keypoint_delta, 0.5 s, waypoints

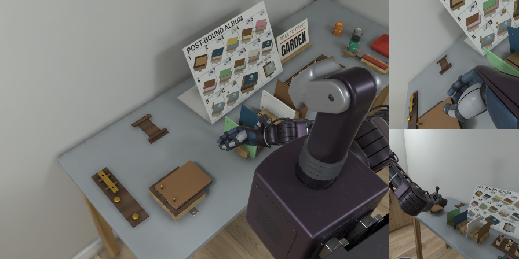R 83 940 732, -88 32 -34, -19 41 89, 14, tips 13 26 104, 18 52 105, 3 52 105, -10 53 102, -23 55 92. Base. Camera 1895, 0 77 64, 100 0 0

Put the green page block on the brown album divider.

R596519425467477627497470628t500500500i500500500m500500500r500500500l500500500 B500500500
